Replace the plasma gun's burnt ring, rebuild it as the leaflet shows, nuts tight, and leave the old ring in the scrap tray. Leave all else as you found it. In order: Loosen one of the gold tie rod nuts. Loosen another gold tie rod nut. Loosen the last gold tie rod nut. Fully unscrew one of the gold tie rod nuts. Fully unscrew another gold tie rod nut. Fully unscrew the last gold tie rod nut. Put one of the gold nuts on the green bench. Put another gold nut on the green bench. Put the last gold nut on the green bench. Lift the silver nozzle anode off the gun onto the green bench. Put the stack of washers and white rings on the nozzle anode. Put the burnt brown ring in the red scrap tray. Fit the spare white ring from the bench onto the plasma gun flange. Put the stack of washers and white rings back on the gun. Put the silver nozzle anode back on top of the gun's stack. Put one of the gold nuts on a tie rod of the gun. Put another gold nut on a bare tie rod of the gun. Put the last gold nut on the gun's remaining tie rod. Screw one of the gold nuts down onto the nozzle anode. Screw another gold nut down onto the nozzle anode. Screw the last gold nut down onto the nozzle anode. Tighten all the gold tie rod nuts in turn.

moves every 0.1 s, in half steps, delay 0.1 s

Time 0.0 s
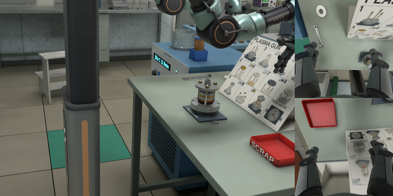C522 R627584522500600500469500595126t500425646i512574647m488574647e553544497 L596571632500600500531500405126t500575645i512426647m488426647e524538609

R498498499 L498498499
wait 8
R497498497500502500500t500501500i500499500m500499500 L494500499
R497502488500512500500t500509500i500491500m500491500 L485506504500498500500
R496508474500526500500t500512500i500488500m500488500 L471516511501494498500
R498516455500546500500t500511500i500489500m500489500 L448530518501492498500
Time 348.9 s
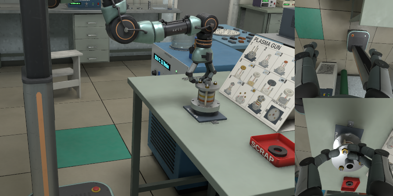C522 R557609566500600501585500552018t500482628i512517630m488516630e482555539 L459583680500600500534500406126t500575645i512426647m488426647e383545682

R498480499t500500501i500501501m500501501
R499458497500498500500t500504500i500498500m500499500
R504446495500490500500t500508496i500495498m500495497
R512448495500476500500t500511494i500492496m500492496
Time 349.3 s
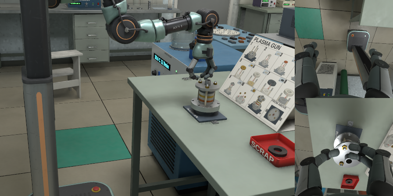C522 R557602565500600500584500555015t500484629i512517630m488516630e483554538 L459583680500600500534500406126t500575645i512426647m488426647e383545682

R529466492500442500500t500499500i500499500m500499500
R544486488500412500500t500500501i500499500m500499500
R552496485500396500500t500494504i500502503m500503503
R553496483500396500500
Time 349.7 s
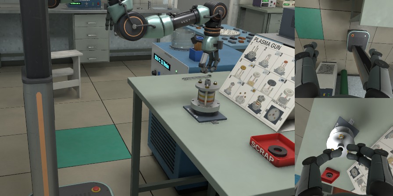C522 R566598563500600500539500592011t500486628i512514629m488514629e492551538 L459583680500600500534500406126t500575645i512426647m488426647e382545682

R542496487500414500500
R528496489501438498500
R512496493501464498500
hold
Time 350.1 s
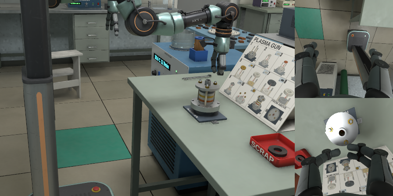C522 R573598561500600501491499600014t500484629i512515631m488515631e497548537 L459583680500600500534500406126t500575645i512426647m488426647e382545682

R497498501500498500500
hold
hold
hold
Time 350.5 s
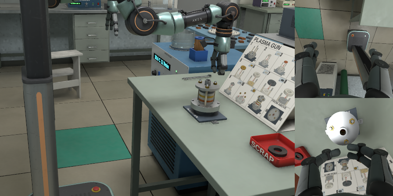C522 R573598561500600501490499600014t500484629i512515631m488515631e498547538 L459583680500600500534500406126t500575645i512426647m488426647e382545682

hold
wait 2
R492500494500524500500
R486502488500550500500
R478504481500576500500
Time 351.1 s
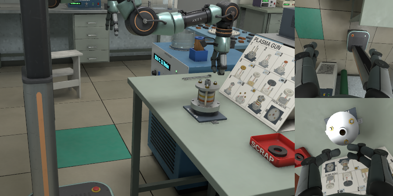C522 R572598561500600500503500600014t500484629i512515631m488515631e496548536 L459583680500600500534500406126t500575645i512426647m488426647e382545682

R473506478500594500500
R472508475500602500500
R471508477500604500500
R471506477500606500500
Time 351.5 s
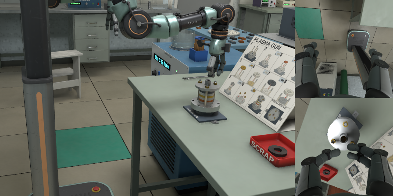C522 R568599557500600501558500581014t500484629i512515631m488515631e492550532 L459583680500600500534500406126t500575645i512426647m488426647e382545682

R473508478500600500500
R479514483500578500500
R486522488499550502500
R492530494500526500500
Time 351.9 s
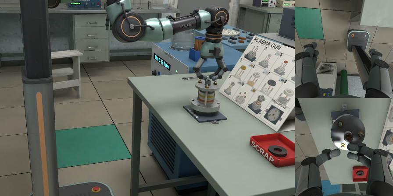C522 R562602552500600500598500520014t500484629i512515631m488515631e487552527 L459583680500600500534500406126t500575645i512426647m488426647e382545682

R496536498
R498530499
R498518499500500500500
R497508501
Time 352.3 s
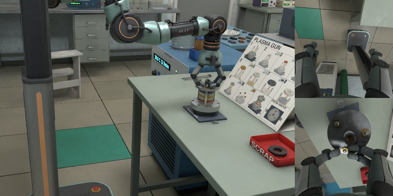C522 R562609552500600500599500513014t500484629i512515631m488515631e486552528 L459583680500600500534500406126t500575645i512426647m488426647e383545682

Ri500501500
hold
hold
Rt500505501i500496501m500495501
hold
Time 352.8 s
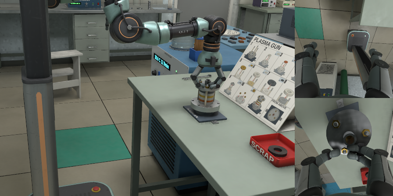C522 R562609552500600500599500513014t500484629i512515630m488515630e486552528 L459583680500600500534500406126t500575645i512426647m488426647e383545681

hold
Rt500498500i500495500m500495500
Rt500498500i500495500m500495500
Ri500495500m500495500
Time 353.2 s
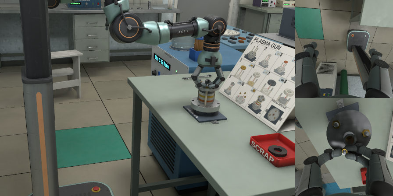C522 R562609552500600500599499513005t500487629i512510630m488509630e486552528 L459583680500600500534500406126t500575645i512426647m488426647e383545681

R496504498i500495500m500496500
Rt500503499i500499499m500499499
Rt500509496i500495497m500495497
Rt500514492i500491494m500491494
R494504499500516500500t500514491i500490493m500490493
